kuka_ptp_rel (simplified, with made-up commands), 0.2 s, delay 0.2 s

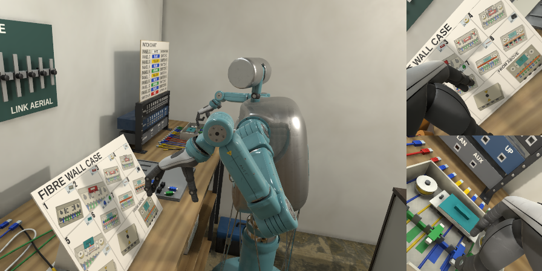R joints 103 98 -95 82 106 -51 -26, 446 -623 68, 0 0 -100, 100 8 0, 24, tips 15 19 125, 15 73 126, 7 43 74. L joints -25 55 92 120 89 -107 -5, 271 541 199, 0 0 -100, -100 0 0, 96, tips 15 12 123, 21 -106 124, 4 -106 125. Torso joints 211. Base. Camera 79 1179 574, 18 -94 -30, -97 -22 8

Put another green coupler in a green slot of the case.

R: PTP_REL {A1 2.67, A2 0.77, A3 -1.27, A4 8.36, A5 -1.65, A6 -0.72, A7 2.40}
R: GRIP(15.1)
R: SET_thumb({thumb_x 0.0, thumb_y -2.3, thumb_z 1.0})
R: SET_index({index_x -0.9, index_y -0.2, index_z 1.0})
R: SET_middle({middle_x 0.0, middle_y 0.8, middle_z 1.2})
L: PTP_REL {A1 0.06, A2 0.14, A3 0.26, A4 -0.07, A5 0.15, A6 -0.20, A7 0.07}
SET_torso({t1 -1.3})
